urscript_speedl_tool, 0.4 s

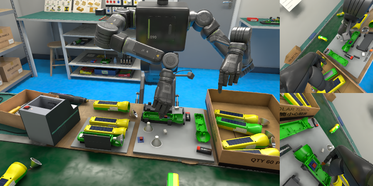R 92 510 709, -26 97 4, 1 5 -100, 0, tips 15 37 125, 16 57 126, 6 44 72, -9 40 64, -21 39 57. L 349 404 762, 0 100 0, 51 1 86, 39, tips 15 -10 124, 15 -83 125, 6 -44 74, -10 -40 66, -22 -39 60. Camera 1322, 0 50 87, 100 -1 0

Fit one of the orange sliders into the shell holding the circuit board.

speedl(in_tool([0.003, -0.005, 0.000, -0.03, 0.04, 0.50]), a=5) # right
rq_move(255) # right
set_thumb([0.000, 0.000, 0.000]) # right
set_index([0.000, 0.000, 0.000]) # right
set_middle([0.000, 0.000, 0.000]) # right
set_ring([0.000, 0.000, 0.000]) # right
set_little([0.000, 0.000, 0.000]) # right
speedl(in_tool([0.000, 0.000, 0.000, 0.00, 0.00, 0.00]), a=5) # left
rq_move(153) # left
set_thumb([0.000, 0.000, 0.000]) # left
set_index([0.000, 0.000, 0.000]) # left
set_middle([0.000, 0.000, 0.000]) # left
set_ring([0.000, 0.000, 0.000]) # left
set_little([0.000, 0.000, 0.000]) # left
